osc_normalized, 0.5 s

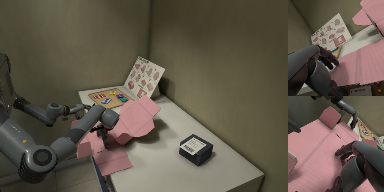R 502 -83 17, 2 2 -100, -3 100 2, 95, tips 17 -7 122, 29 104 124, 6 105 125, -18 105 121. L 469 214 4, 54 10 -84, -78 -32 -54, 61, tips 17 -8 123, 27 -85 125, 6 -85 125, -16 -85 121. Base. Camera 327 -946 681, 39 82 -42, 91 -41 3

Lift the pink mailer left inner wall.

[0.000, 0.000, 0.000, 0.000, 0.000, 0.000, -0.99, 0.000, 0.000, 0.000, 0.000, 0.000, 0.000, 0.000, 0.000, 0.000, 0.000, 0.000, 0.000, 0.010, -0.083, 0.437, 0.000, 0.000, 0.000, -0.02, -0.001, -0.009, 0.005, 0.000, 0.000, 0.000, 0.000, 0.000, 0.000, 0.000, 0.000, 0.000, 0.000, 0.000, 0.000]
